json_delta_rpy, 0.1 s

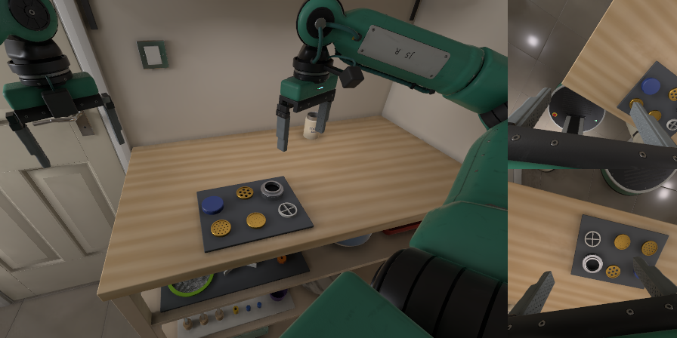R 399 -414 259, 0 0 -100, 0 100 0, 110. L 602 -44 274, 0 0 -100, 0 -100 0, 110. Base. Camera 122 -52 505, 62 -51 -61, -63 -77 0

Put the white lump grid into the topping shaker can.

{"right": {"position": {"x": 0.0, "y": -0.8, "z": -0.3}}, "left": {"position": {"x": 0.0, "y": -0.9, "z": 0.0}}, "base": {"forward": 3.2, "left": -10.4, "turn_left": -2.0}}
